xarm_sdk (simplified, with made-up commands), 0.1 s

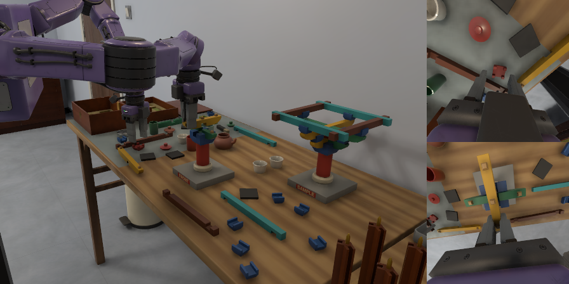R 521 -74 981, 0 0 -100, 29 -96 0, 15. L 405 220 850, 0 0 -100, -76 -65 0, 49. Base. Camera 271 -1027 1304, 30 88 -36, 95 -32 0
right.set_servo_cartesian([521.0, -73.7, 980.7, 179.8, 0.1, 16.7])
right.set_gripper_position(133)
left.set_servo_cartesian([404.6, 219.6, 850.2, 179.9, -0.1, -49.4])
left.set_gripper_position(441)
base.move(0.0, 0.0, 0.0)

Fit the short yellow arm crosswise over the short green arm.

right.set_servo_cartesian([520.9, -74.7, 974.9, 179.8, 0.1, 16.7])
right.set_gripper_position(70)
left.set_servo_cartesian([404.5, 219.6, 850.3, 179.9, -0.1, -49.4])
